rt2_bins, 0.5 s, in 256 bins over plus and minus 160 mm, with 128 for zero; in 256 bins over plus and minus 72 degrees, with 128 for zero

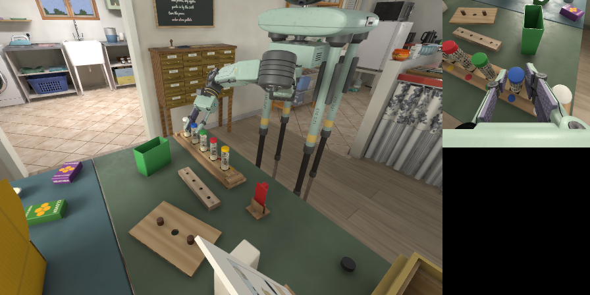R 614 -155 93, 75 18 -64, 24 -97 0, 35. Camera 1077 440 472, -61 -58 -53, -70 72 1

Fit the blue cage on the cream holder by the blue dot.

0 117 125 167 128 128 128 160
